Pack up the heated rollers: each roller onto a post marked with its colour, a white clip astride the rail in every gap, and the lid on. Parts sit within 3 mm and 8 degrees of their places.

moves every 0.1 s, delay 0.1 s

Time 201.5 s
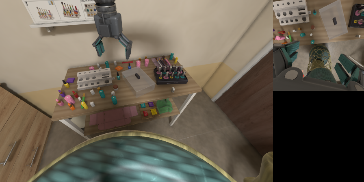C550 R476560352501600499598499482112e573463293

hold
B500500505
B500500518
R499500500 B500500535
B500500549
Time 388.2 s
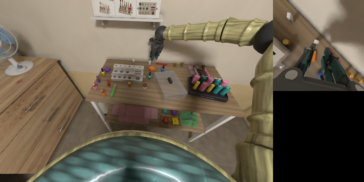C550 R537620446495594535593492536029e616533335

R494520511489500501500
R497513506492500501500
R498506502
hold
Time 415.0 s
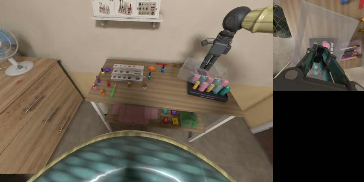C550 R607591374500600500553500585018e661514270

R546501496500483499500
R540503496500487500500e514518484
R530506498500492499500e511516489
R520508498500497499500
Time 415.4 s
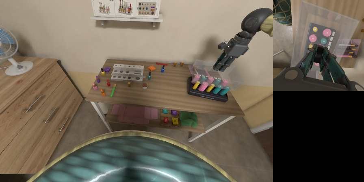C550 R626592372499600500531500595018e669522261

R509507499500499499500
R502503500
hold
R499499500
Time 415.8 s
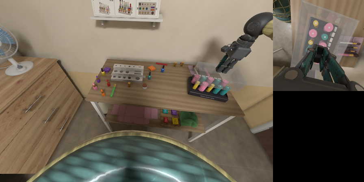C550 R630595372500600500529500596018e671525260

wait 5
R498498500
hold
hold
hold
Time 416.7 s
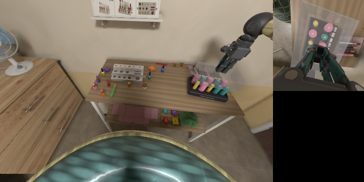C550 R630595372500600500530500596018e671525260

R498506500
R497515500
R498523500
R499526500
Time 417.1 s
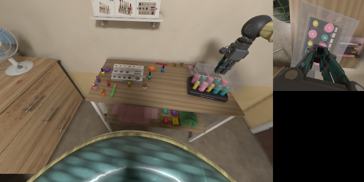C550 R629598372500600500530500596018e671525260

R499525499
R499520500e503509503
R499513500
R499509500
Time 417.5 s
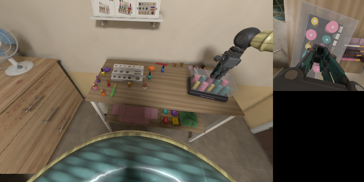C550 R629609372500600500530500596018e671529262

R499506499
R499505499
R499504499
hold
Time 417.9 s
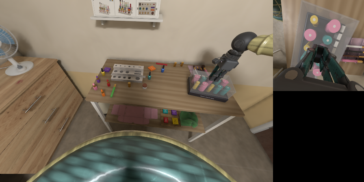C550 R629613372500600500530500596018e672530263

hold
R498503500499499499540
R498503500499499499540
R499502500500500499539
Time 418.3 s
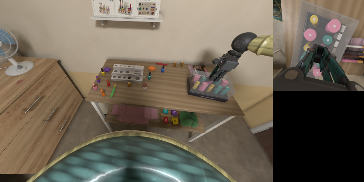C550 R629613373500600500529500596021e672530263

hold
R500499499500500500500
R499499500
R499494500
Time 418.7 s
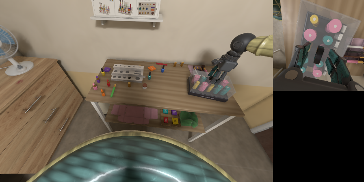C550 R629614372500600500529500596060e672530263

R499485500
R499475497
R498466492e501494488
R497464482e504497481
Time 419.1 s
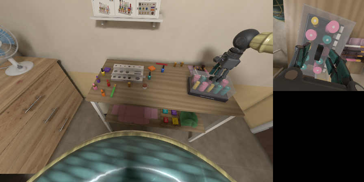C550 R629608372500600500529500596060e671528261

R496468470e507500472
R495474462e510506466
R494479459
R494484464
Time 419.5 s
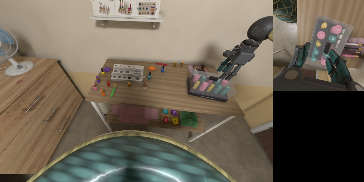C550 R628594360500600501529499596060e675529250

R496489472
R498494483
R499497492
hold
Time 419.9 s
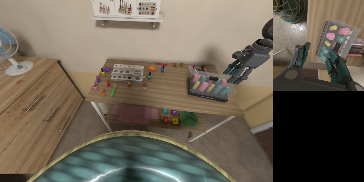C550 R626589348500600501529499596060e677533239

R499500500
hold
hold
hold
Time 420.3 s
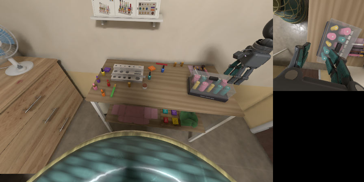C550 R626589347500600500529500596060e677533239

hold
hold
hold
hold
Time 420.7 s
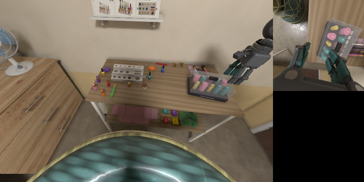C550 R626589347500600500529500596060e677533239

hold
hold
hold
hold
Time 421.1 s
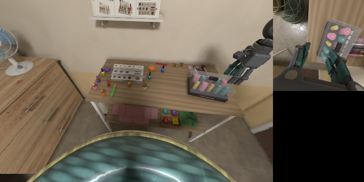C550 R626589347500600500529500596060e677533239

done
